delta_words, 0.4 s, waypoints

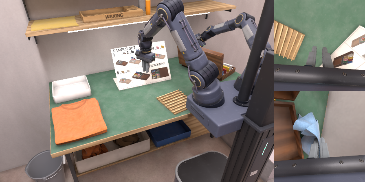R 446 654 1674, -55 72 42, -48 -68 55, 3. L 36 591 1146, -1 100 0, -78 -1 63, 14. Base. Camera 1614, -2 55 84, 100 4 0

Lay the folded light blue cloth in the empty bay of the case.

R right 72 down 70 near 82 tipnear 12 tipright 11 close 3 L right 0 tipaway 0 B500500500
